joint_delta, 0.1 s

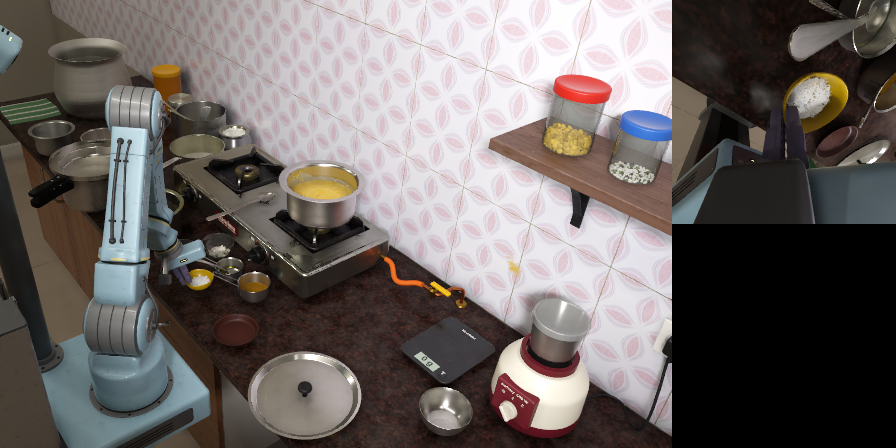R joints -47 29 7 141 -81 25 54, 310 234 53, 28 -13 -95, 86 -40 31, 3. Torso joints 519. Base. Camera -242 -935 1061, 56 62 -55, 77 -64 6

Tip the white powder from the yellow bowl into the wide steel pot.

R540445562492636555345497 B500500500
